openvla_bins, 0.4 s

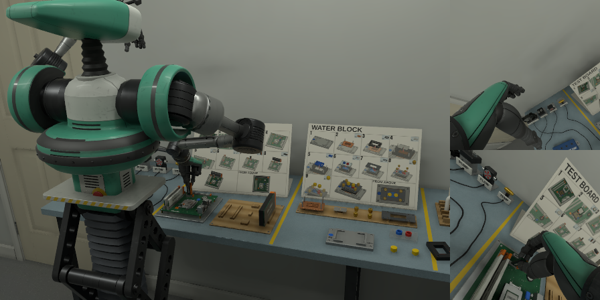R -144 131 1614, 5 94 33, 36 -33 88, 3, tips 15 38 125, 23 56 125, 6 56 125, -10 43 56, -22 41 51. L -353 -404 1598, 5 94 34, -33 33 -88, 96, tips 15 12 123, 21 -106 124, 4 -106 125, -13 -107 122, -28 -104 102. Base. Camera 735, -5 -94 -33

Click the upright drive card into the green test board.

128 128 128 128 128 128 13 127 116 132 129 135 130 129 136 132 128 128 128 128 128 128 128 128 128 128 128 128 255 128 128 128 128 128 128 128 128 128 128 128 128 128 128 128 128 128 128
